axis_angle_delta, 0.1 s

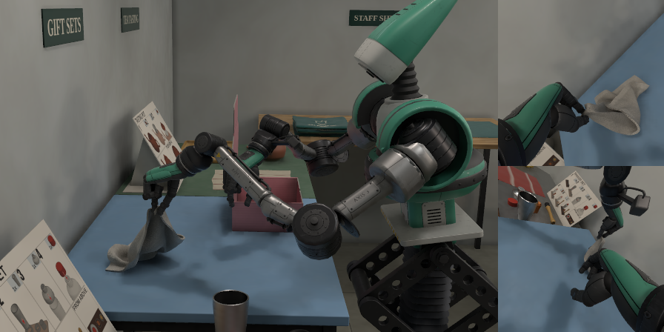R 451 -50 152, 9 8 -99, 76 64 12, 21, tips 15 22 124, 15 72 125, 6 44 74, -10 40 66, -21 39 60. L 648 64 166, 21 -5 -98, -94 25 -21, 0, tips 15 -37 125, 16 -52 126, 6 -45 65, -10 -42 59, -21 -41 53. Base. Camera 408 1597 644, 1 -97 -23, -100 -2 2

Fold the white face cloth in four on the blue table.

right position: 0.0 0.0 1.1; rotation: 0.07 1.00 0.01 0.2; gripper: 2.1; thumb: 0.0 0.0 0.0; index: 0.0 0.0 0.0; middle: 0.0 0.0 0.0; ring: 0.0 0.0 0.0; little: 0.0 0.0 0.0
left position: 0.0 0.0 0.9; rotation: 0.28 0.92 0.28 0.2; thumb: 0.0 -1.0 -0.3; index: 0.1 0.9 -0.3; middle: 0.0 0.0 -0.1; ring: 0.0 0.0 0.0; little: 0.0 0.0 -0.1
base: 0.0 0.0 0.0
